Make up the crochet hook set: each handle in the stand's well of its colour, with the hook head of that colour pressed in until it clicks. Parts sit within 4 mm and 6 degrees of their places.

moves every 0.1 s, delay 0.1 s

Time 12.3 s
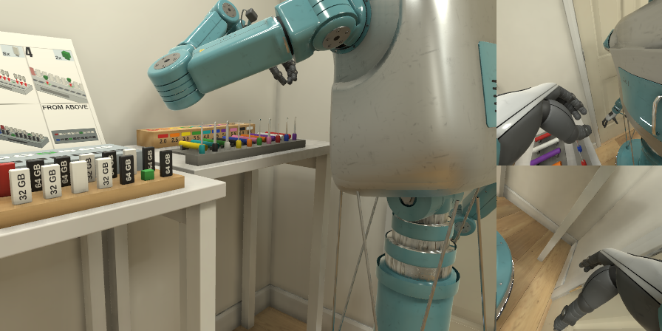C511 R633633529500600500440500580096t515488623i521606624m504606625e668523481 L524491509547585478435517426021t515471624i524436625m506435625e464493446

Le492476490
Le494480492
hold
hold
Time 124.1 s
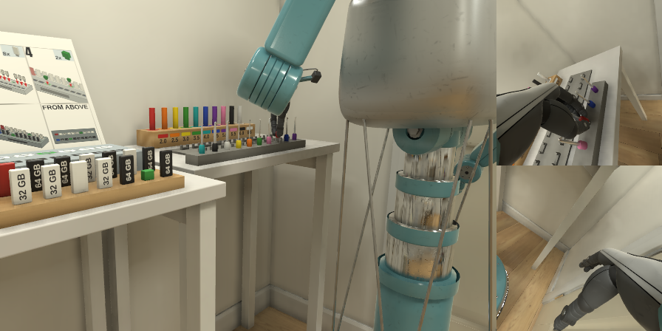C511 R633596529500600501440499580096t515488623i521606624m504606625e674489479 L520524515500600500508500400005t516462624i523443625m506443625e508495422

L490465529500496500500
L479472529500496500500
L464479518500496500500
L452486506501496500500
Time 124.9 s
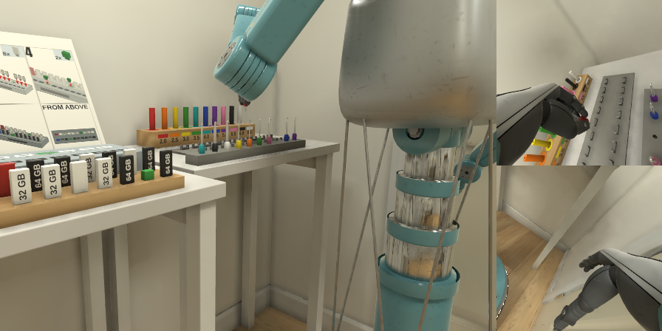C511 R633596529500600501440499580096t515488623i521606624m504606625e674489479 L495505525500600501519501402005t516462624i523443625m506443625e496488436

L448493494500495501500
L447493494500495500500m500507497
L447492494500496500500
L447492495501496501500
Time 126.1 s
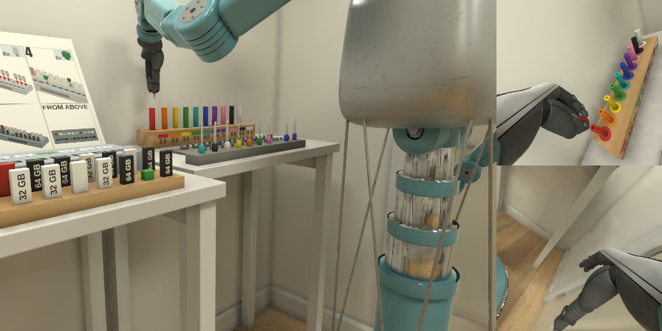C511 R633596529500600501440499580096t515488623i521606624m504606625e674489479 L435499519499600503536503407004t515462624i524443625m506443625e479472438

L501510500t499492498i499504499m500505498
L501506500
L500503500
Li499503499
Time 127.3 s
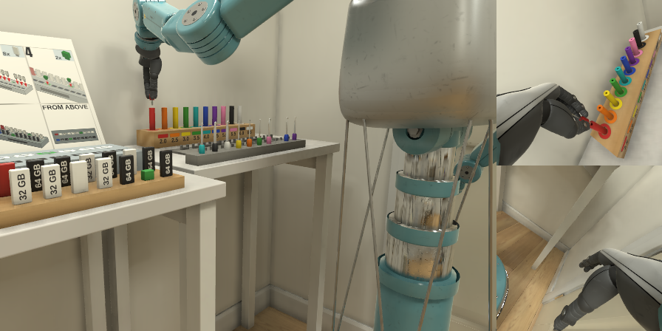C511 R633596529500600501440499580096t515488623i521606624m504606625e674489479 L434503519499600503537503407005t515463624i524443625m507443625e480473438

L499505501i499504499
L500506500
L500506500m499506497
L500505500
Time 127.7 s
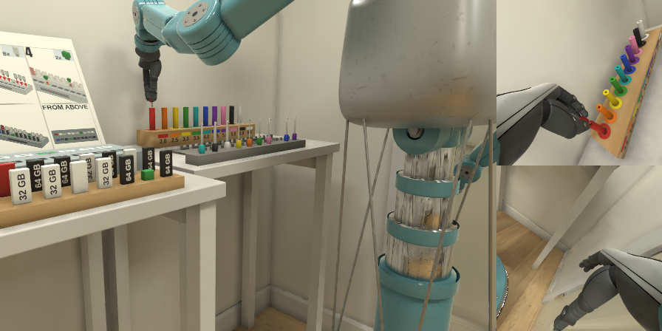C511 R633596529500600501440499580096t515488623i521606624m504606625e674489479 L434504519499600503537503407005t515463624i524443625m507443625e481473438

hold
hold
hold
L500504500t500496499i500502499m500503499
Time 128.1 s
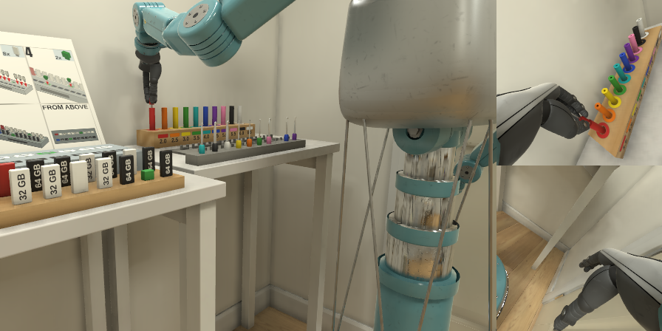C511 R633596529500600501440499580096t515488623i521606624m504606625e674489479 L434506519499600503537503407004t515463624i524443625m506443625e481474438

L500507500t500501500i500501500m500501500
Li500499500m500499500
L500501500t500501500i500498500m500498500
L500494500t500501500i500497500m500497500
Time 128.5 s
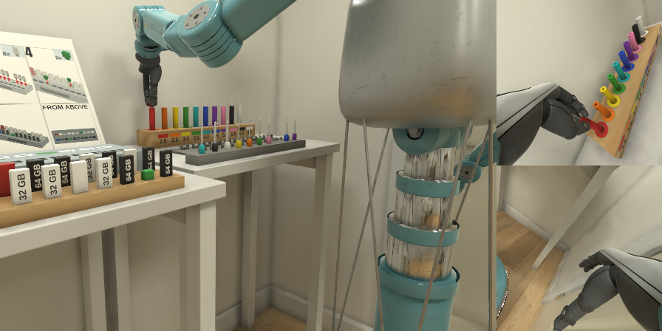C511 R633596529500600501440499580096t515488623i521606624m504606625e674489479 L434507519499600503537503407007t515465624i524443625m506442625e481474438

L500489500t500502500i500497500
L500490500
hold
Lt500501500m500499500
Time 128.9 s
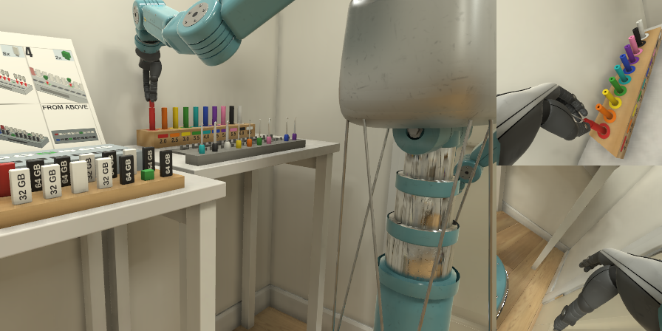C511 R633596529500600501440499580096t515488623i521606624m504606625e674489479 L434504519499600503537503407012t515466624i524439625m506440625e481473438

hold
Lt500501500
Lt500495500i500505500m500505500
L500501500t500495500
L500502500i500505500m500505500
Lt500496500i500506500m500506500
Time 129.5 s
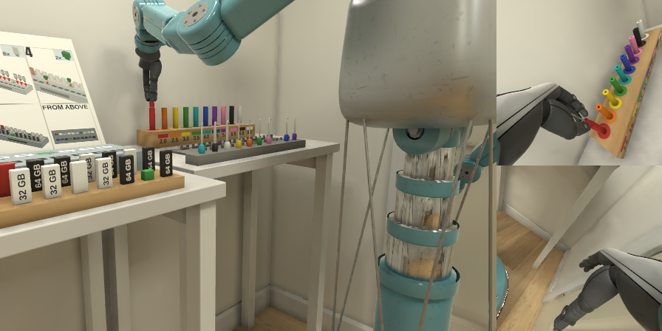C511 R633596529500600501440499580096t515488623i521606624m504606625e674489479 L434504519499600503537503407006t515464624i524443626m506442626e481473438

L500505499t500496500i500505500m500505500
L501512498t500496500i500505500m500505500
L501516498t500495498i499502498m500502498
L501516498499501499500t501487495i498506497m500505496
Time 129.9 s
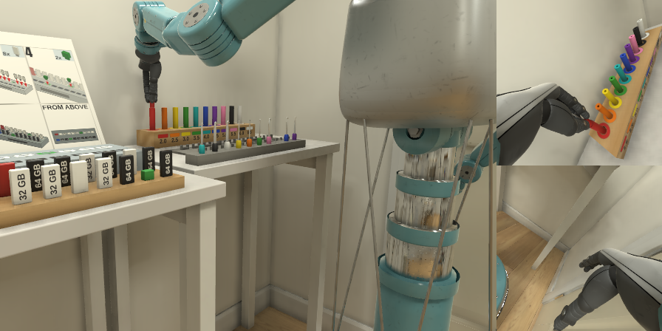C511 R633596529500600501440499580096t515488623i521606624m504606625e674489479 L433505519498600504537504407000t515461625i525447626m506447626e481474437

L501510499t502480491i497510495m499509494
L500501500t502479491m499510494
L500497500m499511494
L500497500t502488495i497508497m500505498
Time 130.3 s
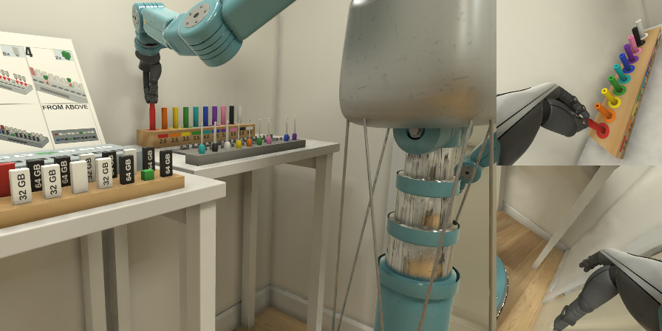C511 R633597529500600501440499580096t515488623i521606624m504606625e674489479 L434506519499600504536504407000t515457623i525447625m505449624e481474437

Lt501496498i498504498m501502499
Lt501497499i498503499
Lt501495498i498504498m500503499
Lt501493498i498505498
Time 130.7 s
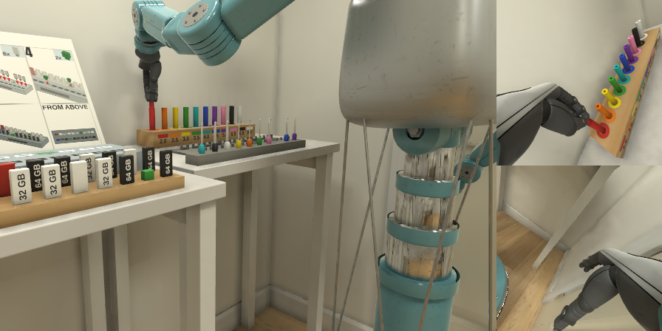C511 R633596529500600501440499580096t515488623i521606624m504606625e674489479 L434505519499600503536503407000t515455622i524449625m506449623e481473438

Lt501492497i498506498m500504499
Lt502491496m500504498
Lt501492497i499505498m500503498
L500501500t501500500i500500499m500498500
L500502500t500509502i501493500m500492501
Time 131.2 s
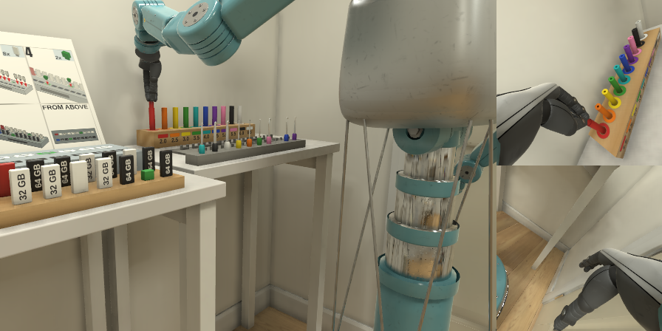C511 R633596529500600501440499580096t515488623i521606624m504606625e674489479 L434505519499600503536503407000t515455622i523449625m506450624e481473438

L500502500t500513502i501490501m500489502
L500504500m500489503
L499508501i500493501m501489503
L499510501i499496500m501492502
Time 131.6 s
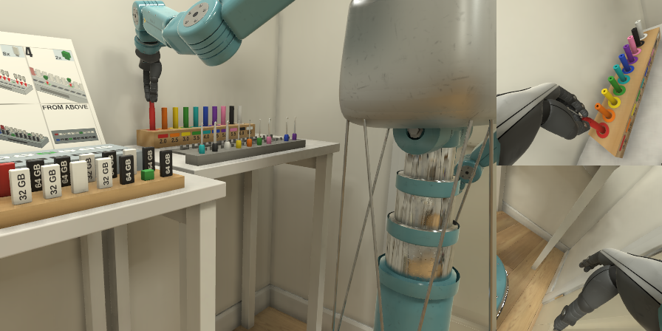C511 R633596529500600501440499580096t515488623i521606624m504606625e674489479 L434505519499600503536503407009t515466624i525441626m506443624e481473437

L500508500
Li500499500m500499500
Li500501500m500502500
Li500502500m500503500
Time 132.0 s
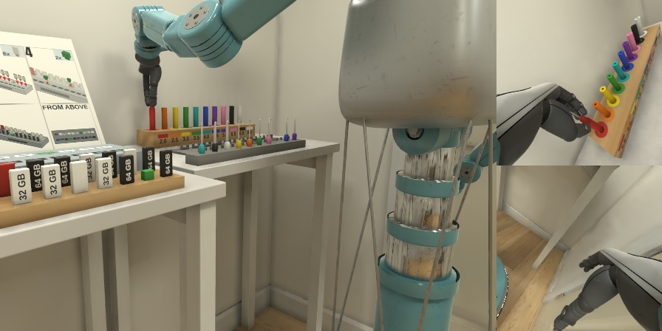C511 R633596529500600501440499580096t515488623i521606624m504606625e674489479 L434508519499600503536503407017t515468624i524437626m507435626e481474438

Lt500499500
L500501500t500495500i500505500m500506500
Li500505500m500506500
L500502500t500496500i500505500
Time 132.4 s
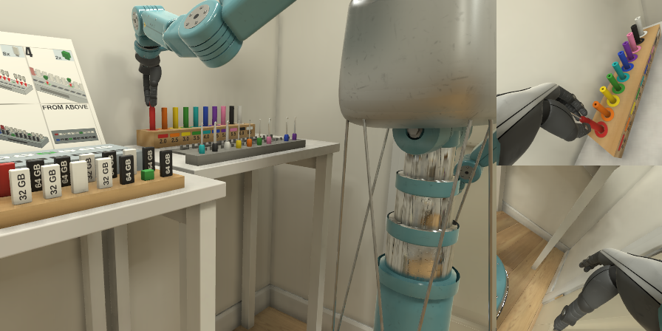C511 R633596529500600501440499580096t515488623i521606624m504606625e674489479 L434508519499600503536503407013t515467624i524439626m507439626e481474438

Lt500498499i500502499m500502499
L500499500t501492497i499503498m500503497
L500497500t501487496i499505498m499505497
L500496500t501487495i499506498m499506497
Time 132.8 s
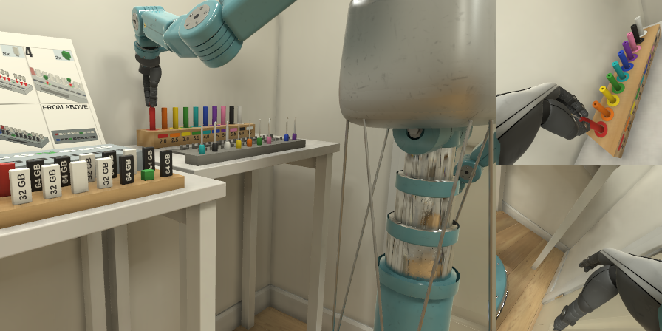C511 R633596529500600501440499580096t515488623i521606624m504606625e674489479 L434508519499600503536503407007t515464624i524443625m507443625e481474438

L500497500t501488496
Li498507497m500506497
Lm500506498
hold
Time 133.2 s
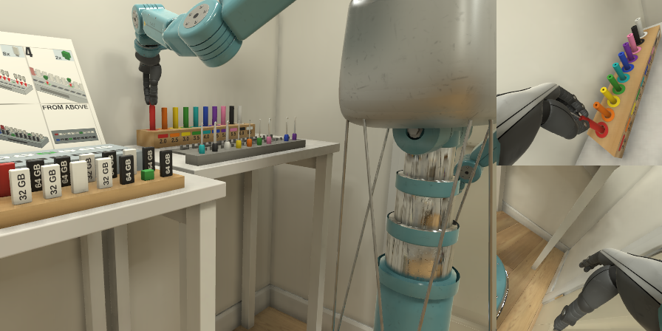C511 R633596529500600501440499580096t515488623i521606624m504606625e674489479 L434507519499600503536503407004t516462623i524443625m506444625e481474438

hold
hold
L500503500t500493498i499504499m500503499
L500505500t500499500i500501500m500501500
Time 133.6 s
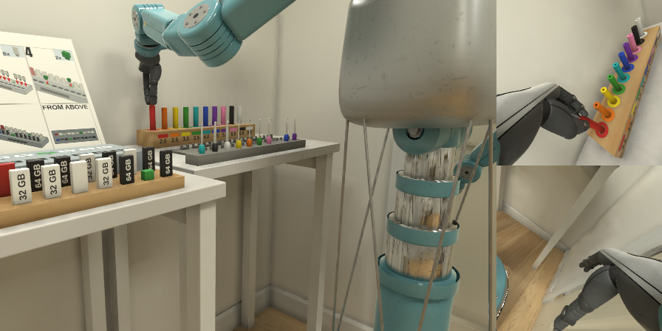C511 R633596529500600501440499580096t515488623i521606624m504606625e674489479 L434507519499600503536503407004t516462624i524443625m506444625e481474438

Lt500501500i500499500m500499500
L500499500t500501500i500499500m500498500
L500489500500501500500t500502500i500498500m500497500
L500477500500503500500t500502500i500497500m500497500
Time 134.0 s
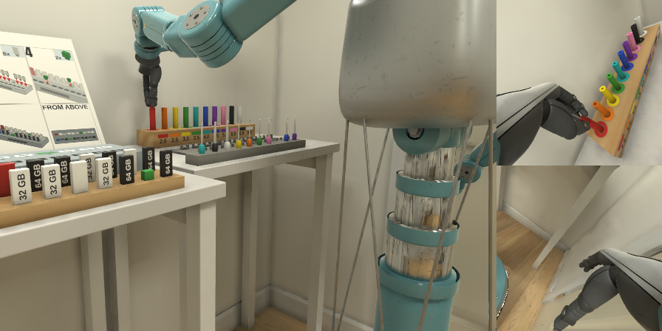C511 R633596529500600501440499580096t515488623i521606624m504606625e674489479 L434508519499600503536503407007t516464624i524441625m506443625e481474438

L502463499499504500500t500506500i500494500m500492500
L506455496499504500500m500494500
L521466490499504500500t500505500
L536484485500505499500
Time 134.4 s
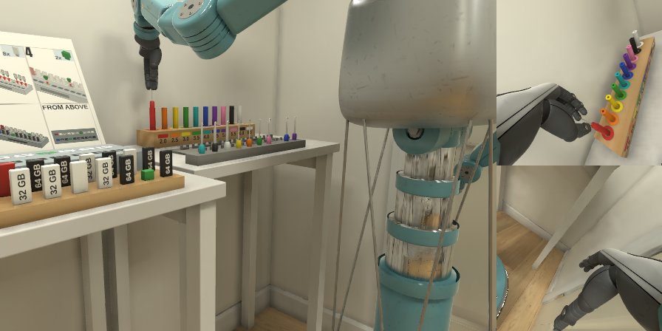C511 R633596529500600501440499580096t515488623i521606624m504606625e674489479 L435494519499600502532502405018t516469624i524436625m506436625e478469438

L545501482499505499500
L547510481499504499500
L549514482499504499500e516518472
L549515482500504499500
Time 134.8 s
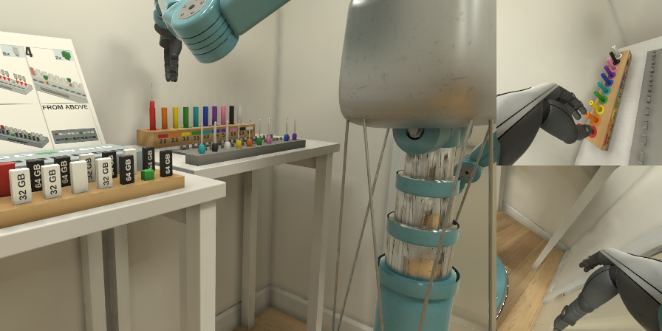C511 R633596529500600501440499580096t515488623i521606624m504606625e674489479 L451492512499600502525502403021t516471624i524435625m506435625e481473427

L549515482500504499500
L548515481499504499500
L548516482499505499500
L548517482499505499500
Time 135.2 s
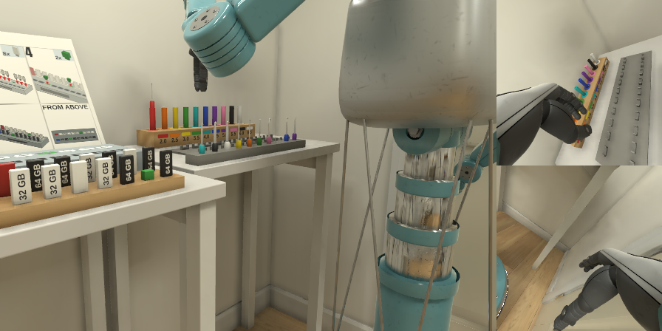C511 R633596529500600501440499580096t515488623i521606624m504606625e674489479 L472497504499600501520502402021t516471624i524435625m506435625e488479415

L547518482499504499500
L545520483499504499500
L538519485499504499500e521509480
L529517487500505499500e518506483
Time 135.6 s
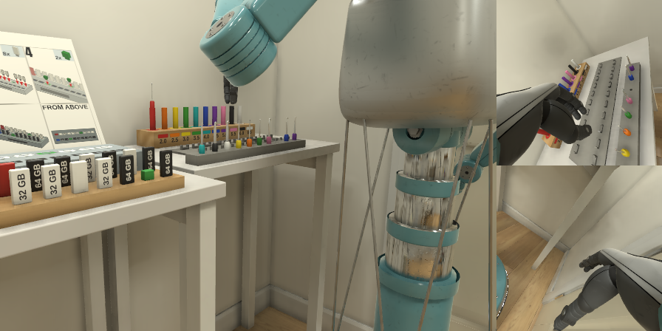C511 R633596529500600501440499580096t515488623i521606624m504606625e674489479 L491505496500600500514500401021t516471624i524435625m506435625e496483405

L518513491500505500500
L510509494499504500500
L504504497
L501502499
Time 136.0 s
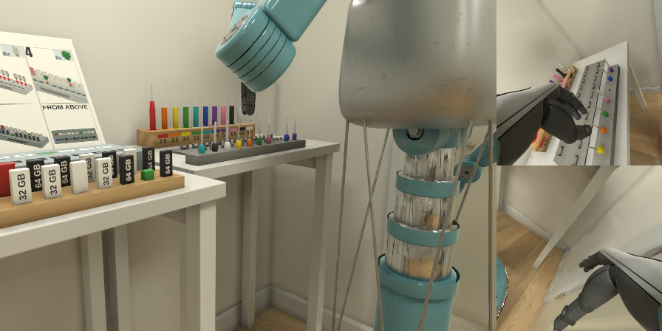C511 R633596529500600501440499580096t515488623i521606624m504606625e674489479 L500511492500600500508500400021t516471624i524435625m506435625e501484400

hold
hold
hold
L501517499
L501533499501500500500
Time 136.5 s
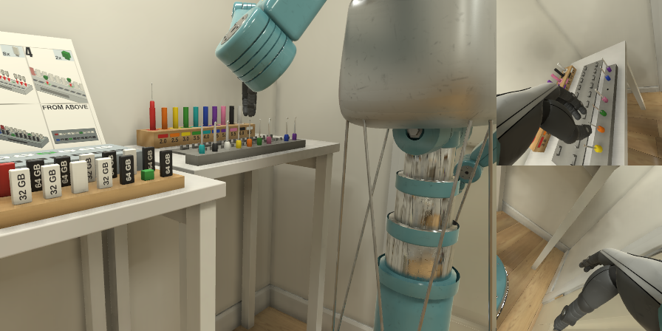C511 R633596529500600501440499580096t515488623i521606624m504606625e674489479 L500511492500600500507500400021t516471624i524435625m506435625e501484399

L501539499
L501534500
L500524500
L500514500
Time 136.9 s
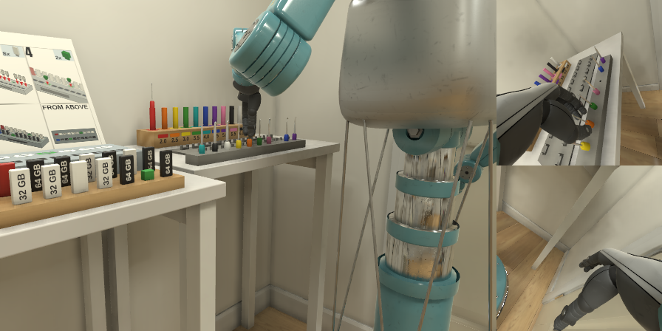C511 R633596529500600501440499580096t515488623i521606624m504606625e674489479 L501525492500600500507500400021t516471624i524435625m506435625e507486396

L500506500
hold
hold
hold
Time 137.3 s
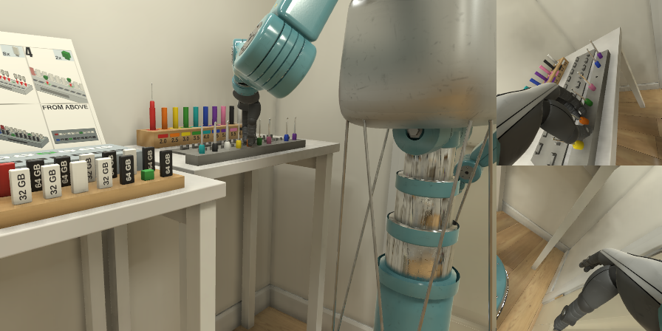C511 R633596529500600501440499580096t515488623i521606624m504606625e674489479 L501529492500600500507500400021t516471624i524435625m506435625e508487396

Lt500496500i500505500m500505500
hold
Li500505500m500505500
Lt499497500i500505500m500505500
Lt499497500i500505500m500504500
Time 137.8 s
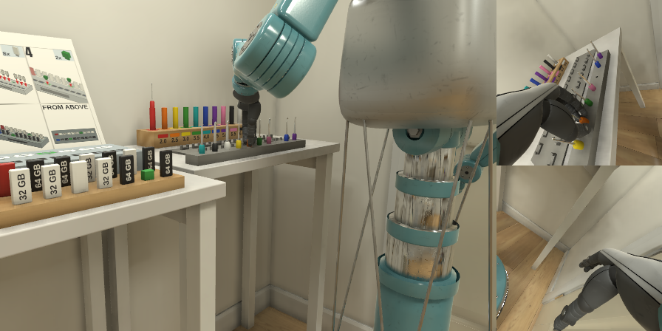C511 R633596529500600501440499580096t515488623i521606624m504606625e674489479 L501529492500600500507500400013t516468624i524440625m506440625e508487396

hold
Lt500497501
Lt500499499m500502499
Lt501495498i499503499m500504498
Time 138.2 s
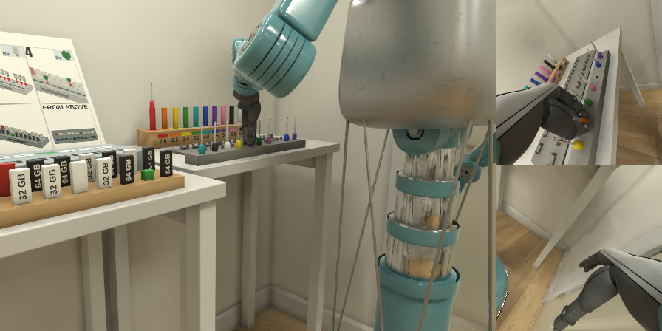C511 R633596529500600501440499580096t515488623i521606624m504606625e674489479 L501529492500600500507500400007t515466625i524444626m506443626e508487396

Lt501493497i499504498m500505498
L500496500t501491497i499505498
L500488500m500504498
L500477503500499500500m500505498
